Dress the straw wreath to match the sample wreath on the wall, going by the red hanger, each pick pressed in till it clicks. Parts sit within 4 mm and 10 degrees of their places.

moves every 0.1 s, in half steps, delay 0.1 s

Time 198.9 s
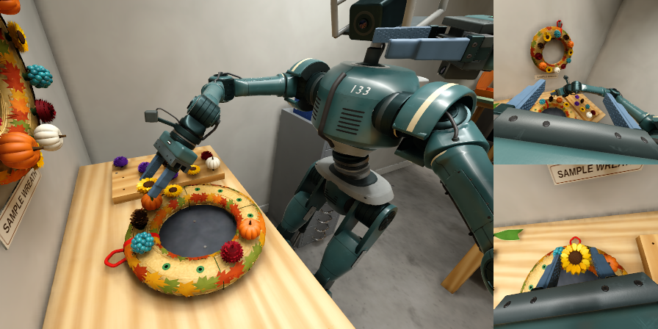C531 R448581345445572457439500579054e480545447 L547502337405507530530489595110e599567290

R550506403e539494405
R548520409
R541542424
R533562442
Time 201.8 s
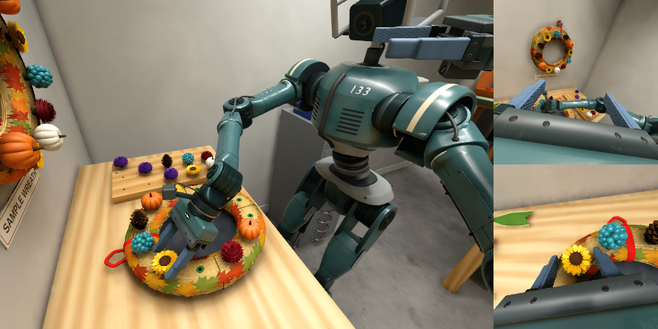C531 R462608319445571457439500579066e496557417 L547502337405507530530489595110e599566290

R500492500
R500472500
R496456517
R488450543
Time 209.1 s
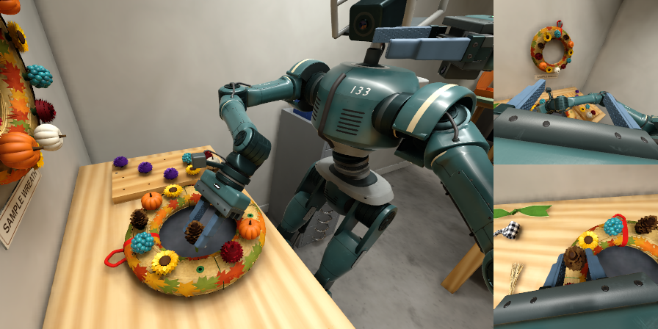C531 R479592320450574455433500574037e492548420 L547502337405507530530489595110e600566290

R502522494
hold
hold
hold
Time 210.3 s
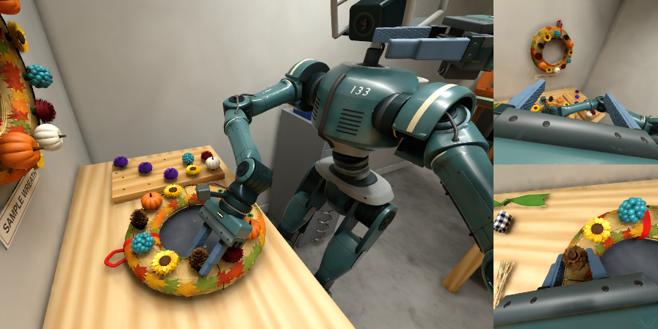C531 R480607318450574454433500574040e495555417 L547502337405507531530489595110e600566290

R500510500501498498500
R500496500
R500494500
R500492500
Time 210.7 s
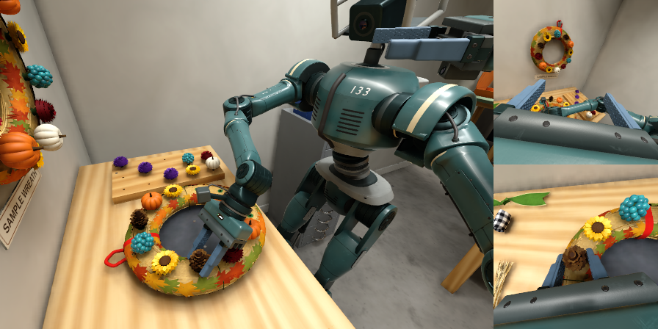C531 R480608318451574454432501574040e495556417 L547502337405507531530489595110e600567290

hold
hold
R500492500500500500512
hold
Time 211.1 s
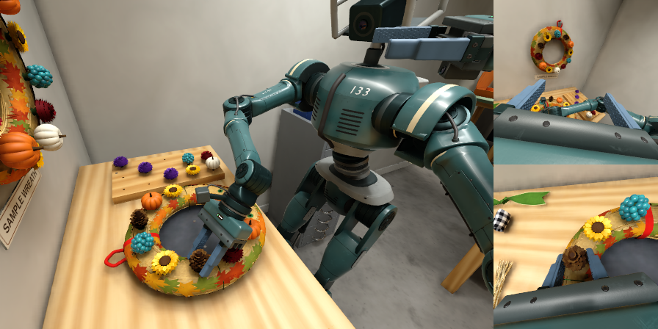C531 R480608318451574454432501574040e495556417 L547502337405507531530489595110e600566290

hold
hold
R500500500
R500482500
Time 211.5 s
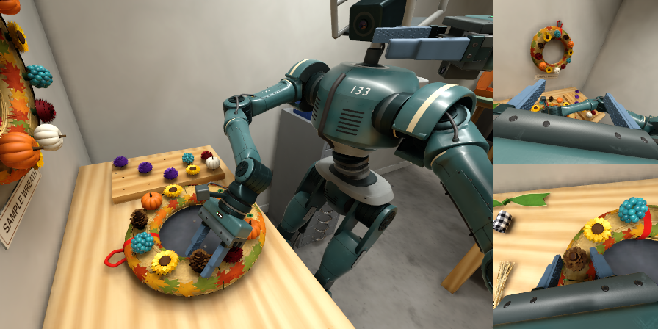C531 R480606318451574454432501574052e495556417 L547502337405507530530489595110e600566290

R499460502
R495438514
R490430532500502500508e471454531
R481446562e458466554
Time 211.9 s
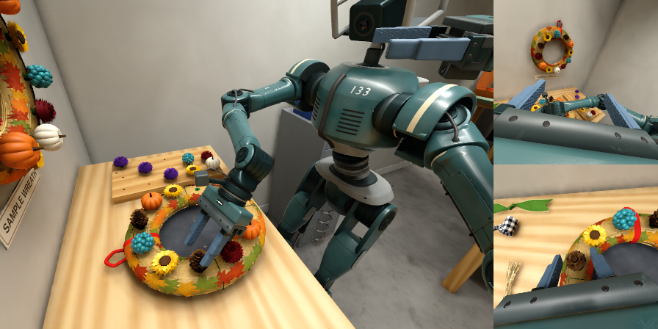C531 R479597319451574454432501574053e494552418 L547502337405507531530489595110e600567290

R473474588503504499500e451482578
R468496602e452498591
R466502605501504498500e458498593
R466506605501506498500e465498597
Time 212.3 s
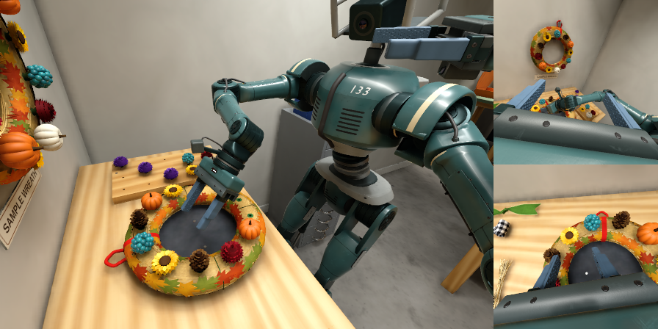C531 R474592338450575456434500575060e484547433 L547502337405507531530489595110e599567290

R466506605501506498500
R468506607502506497500
R467506608
R468504607503504499500
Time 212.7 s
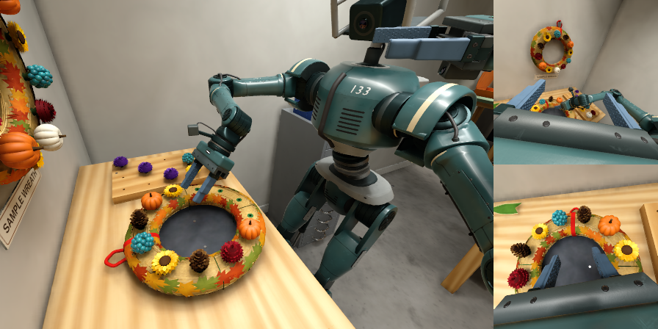C531 R467592360450576458437501578060e478547454 L547502337405507531530489595110e599567290

R469506605503504499500e501494605
R467506604501506498500e508492601
R466504605502506497500e516492608
R469504605502504497500e524494606
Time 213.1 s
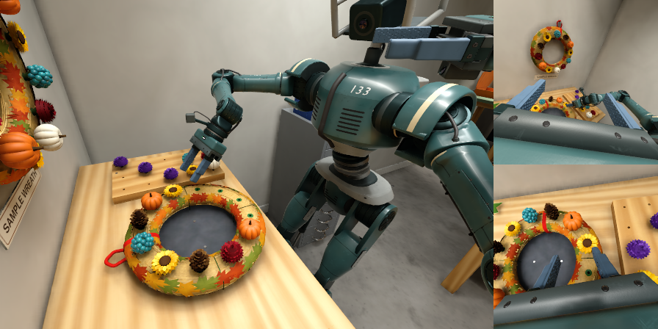C531 R461593383449576461440501580060e479546476 L547502337405507531530489595110e599567290

R469504605501504498500e532494602
R468504607501506498500
R466504605
R468504602503504499500
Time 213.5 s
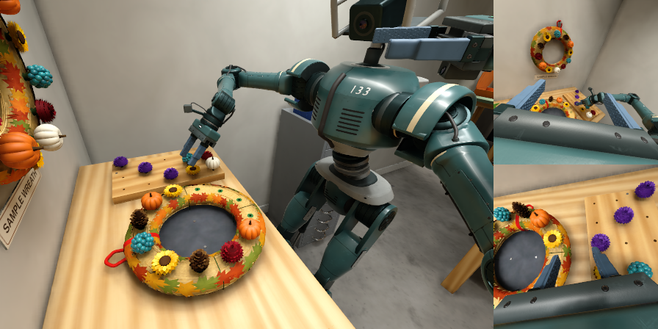C531 R454594405449577463442501582060e486545498 L547502337405507531530489595110e600567290

R468506602503504499500
R471510599501504498500
R472514593501504498500
R477518572501504498500
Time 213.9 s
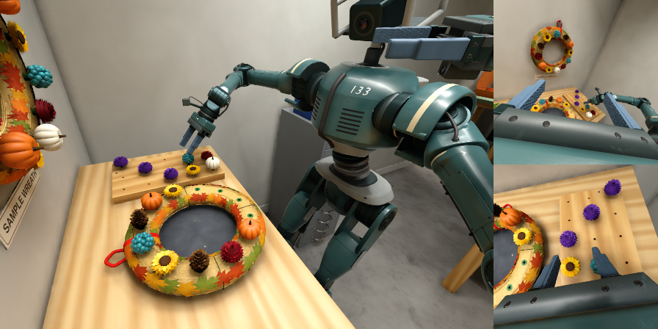C531 R448596427448578465444500583060e497544516 L547502337405507531530489595110e600567290

R484522552501504498500
R491522528
R496518509
hold
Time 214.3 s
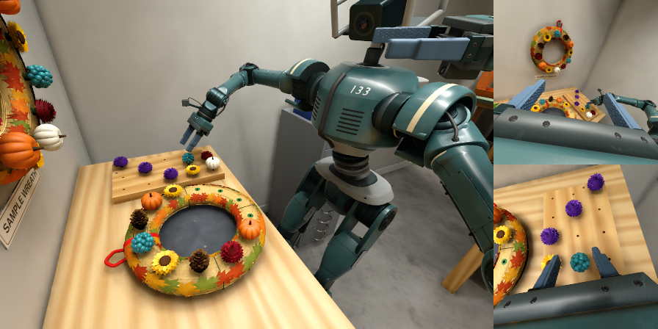C531 R445600436448579466446500584060e504544523 L547502337405507531530489595110e600567290

hold
hold
R500524500
R500550500
